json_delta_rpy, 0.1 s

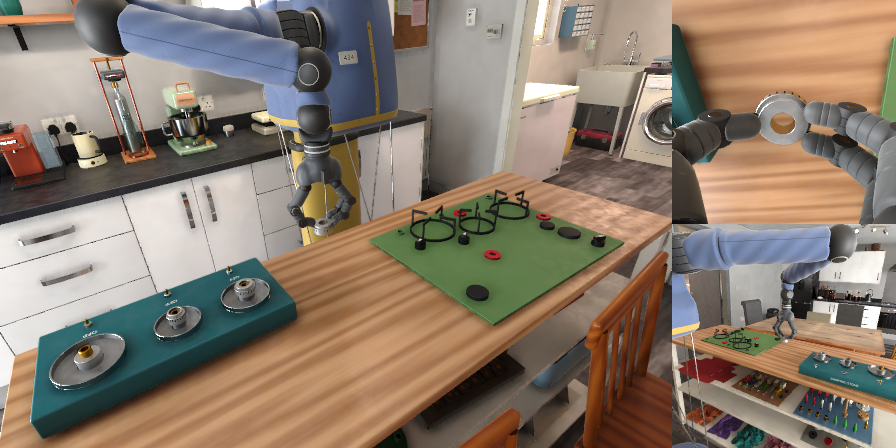R 553 -435 153, -1 -1 -100, 18 98 -1, 36, tips 0 -32 159, 15 26 160, -15 27 160. Base. Camera 1281 -838 584, -76 46 -47, 55 83 -7

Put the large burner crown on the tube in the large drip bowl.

{"arm": {"position": {"x": 1.1, "y": -24.2, "z": -0.3}, "grip": 0.14}}
